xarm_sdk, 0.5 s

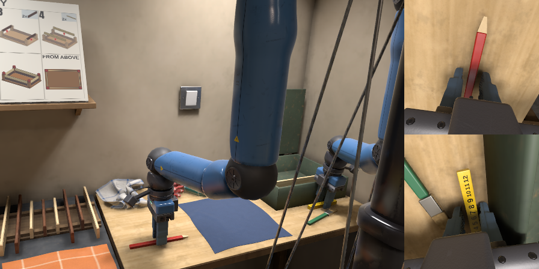R 366 -344 17, 14 0 -99, 99 2 14, 27. L 369 276 20, 0 0 -100, -100 6 0, 28. Base. Camera -424 577 549, 85 -45 -26, -45 -89 5
right.set_servo_cartesian([366.5, -343.5, 17.1, 171.8, 0.3, 91.0])
right.set_gripper_position(242)
left.set_servo_cartesian([368.6, 276.2, 19.6, -180.0, -0.1, -93.4])
left.set_gripper_position(253)
base.move(0.0, 0.0, 0.0)

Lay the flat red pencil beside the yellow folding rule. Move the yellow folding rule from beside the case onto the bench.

right.set_servo_cartesian([366.5, -343.5, 16.9, 171.7, 0.3, 91.0])
right.set_gripper_position(0)
left.set_servo_cartesian([368.7, 276.1, 12.8, -179.9, -0.1, -93.4])
left.set_gripper_position(0)
